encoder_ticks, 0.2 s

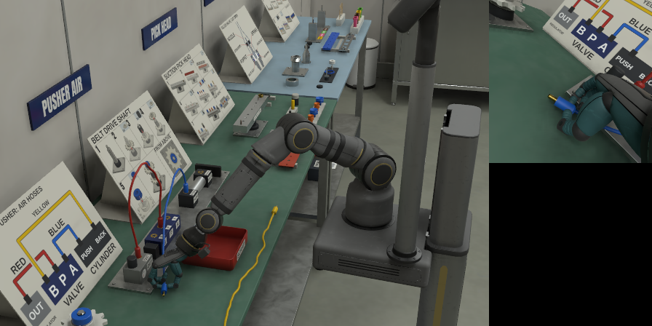R joints -38 52 3 84 34 -2 -12, 510 407 4, -1 31 -95, 93 36 10, 3, tips 15 27 89, 16 48 91, 5 37 60. Torso joints 571. Camera -166 1662 1058, 30 -84 -44, -94 -33 -2
1619,2637,2081,3004,2433,2025,1913,3,15,27,89,16,48,91,5,37,60,571

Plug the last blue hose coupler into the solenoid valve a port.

1599,2581,2051,3039,2422,2039,1902,0,17,43,81,19,33,81,5,37,57,571
